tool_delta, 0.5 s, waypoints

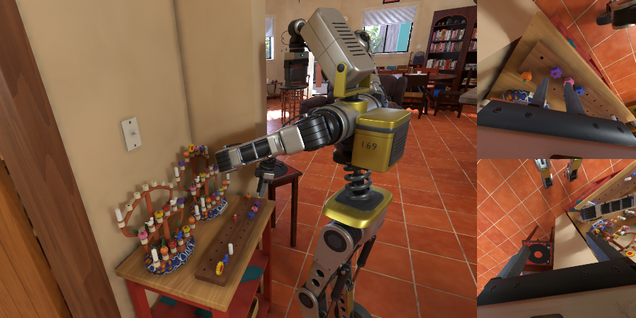R 240 127 1142, 0 100 0, -72 0 -69, 110. L 66 598 1040, -26 96 -5, 16 0 -99, 31. Base. Camera 1456, -2 38 92, 100 6 0

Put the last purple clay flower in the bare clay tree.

R500501500 L503498563500500500500 B500500500
